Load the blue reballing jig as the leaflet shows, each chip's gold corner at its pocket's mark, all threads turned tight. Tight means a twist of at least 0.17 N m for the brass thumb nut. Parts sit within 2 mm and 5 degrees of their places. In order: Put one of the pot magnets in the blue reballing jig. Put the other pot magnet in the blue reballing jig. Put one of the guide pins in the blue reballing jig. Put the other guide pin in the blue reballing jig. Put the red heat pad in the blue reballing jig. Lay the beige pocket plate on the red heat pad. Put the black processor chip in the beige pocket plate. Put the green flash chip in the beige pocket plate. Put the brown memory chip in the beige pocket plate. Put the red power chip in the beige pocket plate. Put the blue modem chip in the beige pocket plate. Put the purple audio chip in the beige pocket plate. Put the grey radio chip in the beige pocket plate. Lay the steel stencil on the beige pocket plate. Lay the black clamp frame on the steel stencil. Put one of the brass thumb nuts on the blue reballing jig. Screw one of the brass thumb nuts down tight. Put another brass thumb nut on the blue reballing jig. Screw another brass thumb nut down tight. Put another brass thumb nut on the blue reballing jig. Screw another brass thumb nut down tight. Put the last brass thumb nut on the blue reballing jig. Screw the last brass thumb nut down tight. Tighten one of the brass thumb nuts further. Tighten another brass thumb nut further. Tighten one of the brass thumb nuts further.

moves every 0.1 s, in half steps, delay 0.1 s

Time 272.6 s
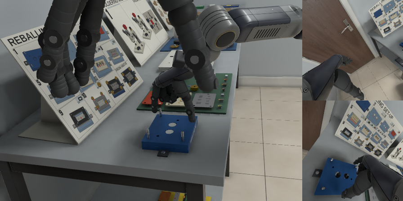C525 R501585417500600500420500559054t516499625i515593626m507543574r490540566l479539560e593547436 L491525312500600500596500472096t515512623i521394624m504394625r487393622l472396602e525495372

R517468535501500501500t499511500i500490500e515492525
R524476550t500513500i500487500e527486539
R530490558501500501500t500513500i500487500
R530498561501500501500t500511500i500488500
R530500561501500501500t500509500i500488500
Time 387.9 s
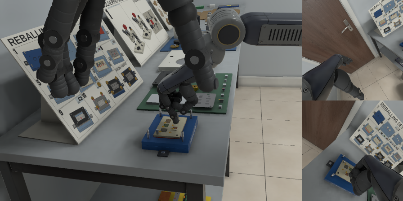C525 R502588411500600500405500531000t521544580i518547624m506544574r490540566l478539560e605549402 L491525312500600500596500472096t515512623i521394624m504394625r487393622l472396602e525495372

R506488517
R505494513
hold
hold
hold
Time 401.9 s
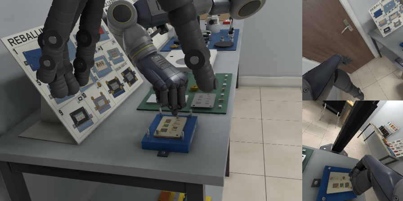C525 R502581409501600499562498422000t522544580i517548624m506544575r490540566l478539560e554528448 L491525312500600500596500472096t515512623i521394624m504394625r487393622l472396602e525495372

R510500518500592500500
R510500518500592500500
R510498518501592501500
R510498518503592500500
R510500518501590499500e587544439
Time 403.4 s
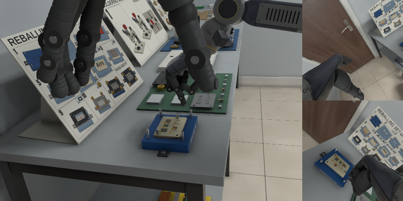C525 R508583424500600499403500524000t521544580i518546624m506544575r490540566l478539560e602545386 L491525312500600500596500472096t515512623i521394624m504394625r487393622l472396602e525495372

R503528500
R501516499
R501504499501500501500
hold
hold
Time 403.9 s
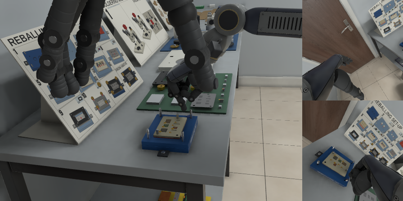C525 R508587424499600500404500528000t521544580i518546624m506544575r490540566l478539560e603544383 L491525312500600500596500472096t515512623i521394624m504394625r487393622l472396602e525495372

R503508500
R503516500
R503518500
R503516500
R503512500
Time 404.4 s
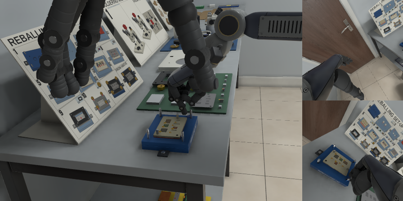C525 R509590424500600500404500528000t521544580i518546624m506544575r490540566l478539560e603544383 L491525312500600500596500472096t515512623i521394624m504394625r487393622l472396602e525495372

R501508499
R501504499
hold
R507500501
R511500502i499502501
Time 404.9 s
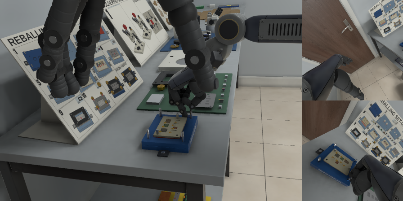C525 R509591424500600500404500528000t521544580i518546624m506544575r490540566l478539560e603544383 L491525312500600500596500472096t515512623i521394624m504394625r487393622l472396602e525495372

R513500504
R511500505i499502501
R511500505
R511500505
R511500502
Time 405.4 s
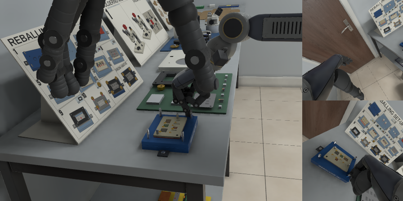C525 R512591425500600500404500528000t521544580i517547624m506544575r490540566l478539560e604543381 L491525312500600500596500472096t515512623i521394624m504394625r487393622l472396602e525495372

R511500502
R509500503i499502501
hold
R500494500
R497486497
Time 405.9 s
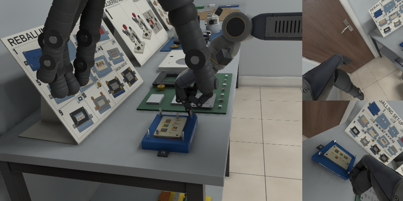C525 R513591426500600500404500528000t521544580i517549625m506544575r490540566l478539560e605542380 L491525312500600500596500472096t515512623i521394624m504394625r487393622l472396602e525495372

R497476500
R500468500i500499500e493502502
R503462500e493500499
R506466500
R506478500
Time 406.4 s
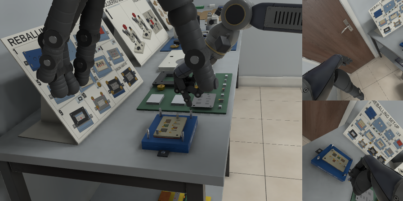C525 R513583426500600500404500528000t521544580i517548625m506544575r490540566l478539560e604543381 L491525312500600500596500472096t515512623i521394624m504394625r487393622l472396602e525495372

hold
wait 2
Rt499501502i499503501
Rt499498518i498517504
Rt496481538i497534504
Rt495458541i498549499
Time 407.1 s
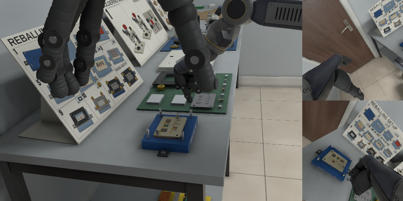C525 R513582426500600500404500528000t521544590i516557627m506544575r490540566l478539560e604543381 L491525312500600500596500472096t515512623i521394624m504394625r487393622l472396602e525495372

Rt495448525i500538497l501500500
Rt498460506
Rt499481498i500513496
Rt500493498i500508497
hold
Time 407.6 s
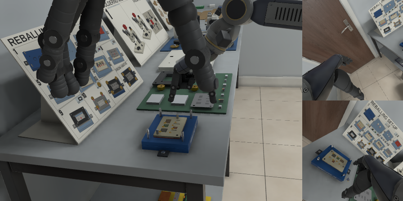C525 R513582426500600500404500528067t515490623i515600626m506544575r490540566l479539560e604543381 L491525312500600500596500472096t515512623i521394624m504394625r487393622l472396602e525495372

Rt500498500
R503500500500502500500t500510501i500497500
R502500504500508500500t500516501i500489500
R502500507500514500500t500516498
R502500507500518500500t500512492
R503502508501520501500t500512484i500493489
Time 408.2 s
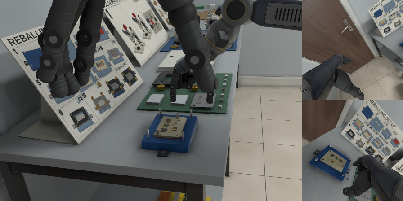C525 R513582427500600500406500535047t515504623i515590626m506544575r490540566l479539560e603542379 L491525312500600500596500472096t515512623i521394624m504394625r487393622l472396602e525495372

R503502508501520501500t501510485i501489482
R503500508501518501500t501511490i501490484
R503500508500518500500t501511496i501491491
R502502507500518500500t501511499i501490498
R502502507501518501500t501510500i501489500e486488476
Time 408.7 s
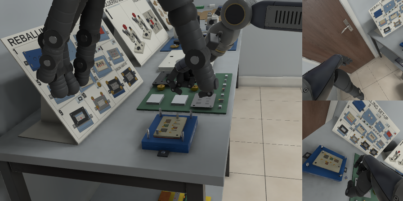C525 R513583429499600500414499552023t517522607i516575608m506544575r490540566l479539560e601540375 L491525312500600500596500472096t515512623i521394624m504394625r487393622l472396602e525495372

R503502508501518501500i502488500
R503502508501520501500t500504500i500495500
R502504507501520501500t500503500i501495500
R502508507501518501500t499496499i500497499m500500499l500500499
R503510508500518500500t500505496i502488495m500500497r500501498l500500498
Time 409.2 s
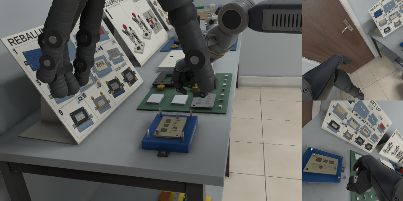C525 R513584431499600502425498566007t517531607i518563608m506544574r490540566l479539560e598536369 L491525312500600500596500472096t515512623i521394624m504394625r487393622l472396602e525495372

R504516507500516500500t500502500i500499500m501500500r500501500l501500500
R503522506501514501500m500500501l501500500
R502524504501510501500t501501500i500501501m500500501
R501522501500506500500t501500500i499502500m500500501r500499500
R503524500i500501500
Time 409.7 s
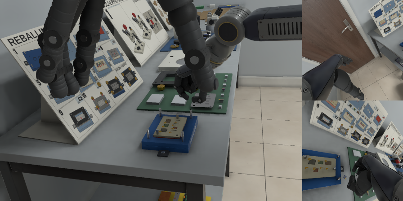C525 R514589433498600502434497575003t518533606i518559607m506544574r490541566l479539559e595535366 L491525312500600500596500472096t515512623i521394624m504394625r487393622l472396602e525495372

R503524500t500499501
R501526501
R501526501
R503516500
hold
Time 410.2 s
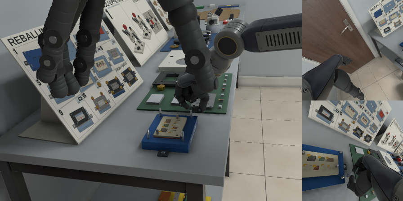C525 R514596433499600502434498575005t518533606i518561607m507543574r490540566l479539559e595536368 L491525312500600500596500472096t515512623i521394624m504394625r487393622l472396602e525495372

hold
hold
R500512500
R501526501e493500502
R501526501
R503518500
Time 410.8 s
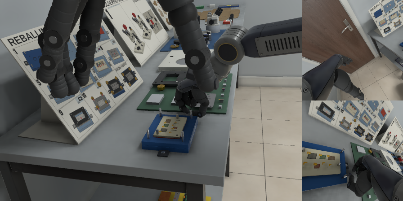C525 R514600433499600502434498575005t518533606i518561607m507543574r490540566l479539559e595536368 L491525312500600500596500472096t515512623i521394624m504394625r487393622l472396602e525495372

R501508501
hold
hold
hold
Rt499505500i500496500
hold
